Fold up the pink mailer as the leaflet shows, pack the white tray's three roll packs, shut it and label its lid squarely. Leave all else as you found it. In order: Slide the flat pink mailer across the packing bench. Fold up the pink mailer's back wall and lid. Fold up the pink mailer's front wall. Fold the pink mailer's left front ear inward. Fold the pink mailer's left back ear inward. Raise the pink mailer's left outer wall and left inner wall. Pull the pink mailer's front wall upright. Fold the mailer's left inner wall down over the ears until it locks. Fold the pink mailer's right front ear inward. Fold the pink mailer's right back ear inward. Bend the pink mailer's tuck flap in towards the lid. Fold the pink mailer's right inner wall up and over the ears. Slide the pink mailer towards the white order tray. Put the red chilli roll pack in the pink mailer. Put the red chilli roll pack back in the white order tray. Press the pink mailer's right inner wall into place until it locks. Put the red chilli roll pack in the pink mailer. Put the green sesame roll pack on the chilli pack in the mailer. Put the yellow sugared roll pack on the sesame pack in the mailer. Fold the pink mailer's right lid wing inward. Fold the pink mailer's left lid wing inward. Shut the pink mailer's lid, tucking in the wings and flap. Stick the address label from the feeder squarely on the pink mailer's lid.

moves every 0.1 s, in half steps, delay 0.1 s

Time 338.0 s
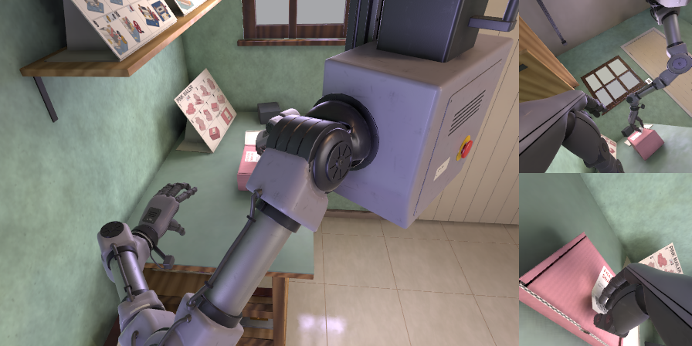C535 R502685550515592536403508521016t516530625i522560624m505560625r488558622l469560610e564638463 L445646423529561574477579443096t515512623i526395624m505394626r484393622l460398603e467618309

R518518491t500501500m500501500r500502500l500502500
R512510494t500501499r500501500l500501500
R510506498t500498500i500504501m500502500r500503500l499502500
R510506498t500494500i501508501m500507500r499507500l499506500
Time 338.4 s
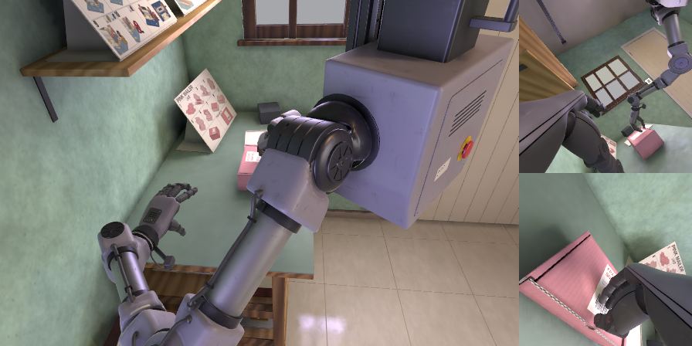C535 R504687549516592536403509521016t516530624i522561624m505561625r488562622l469563610e565639462 L445646422529561574477579443096t515512623i526395624m505394626r484393622l460398603e467618309

R513506497t500498500i500505501m500503500r500503500l499503500
R513506497t500497500i501508501m500504500r500504500l499505500
Rt499495500i501512501m500506500r499506500l499506500
R507508498t499494500i501514501m500508500r499507500l499507500
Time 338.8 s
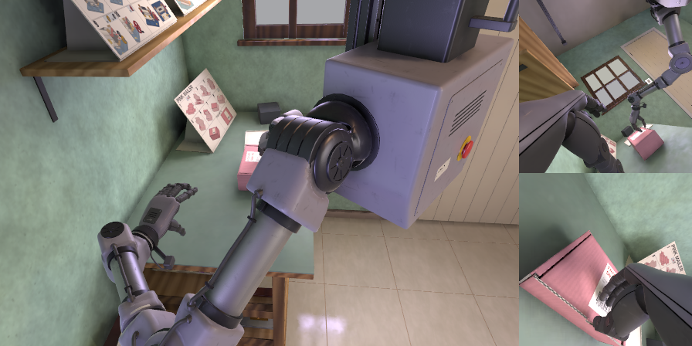C535 R505686548517592536403509521026t516526624i522567625m505567625r487568622l467569610e566639462 L445646422529561574477579443096t515512623i526395624m505394626r484393622l460398603e467618309

R504506498i501513501
R500498500500500503500i501513501
R492490507499500507500i501513501
R477494522501500514500
